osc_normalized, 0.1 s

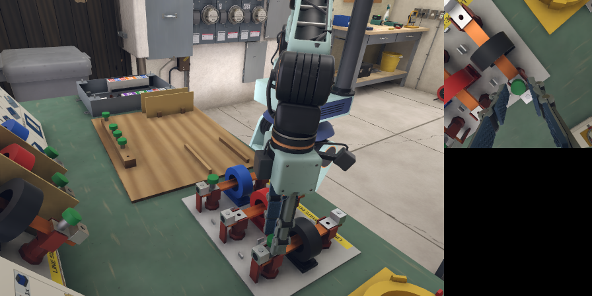R 502 461 103, 0 0 -100, 44 90 0, 36. Base. Camera 816 727 491, -50 -72 -48, -83 55 5

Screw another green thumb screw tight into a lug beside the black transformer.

[0.000, 0.000, 0.000, 0.000, -0.001, 0.343, 0.47, 0.000, 0.000, 0.000]
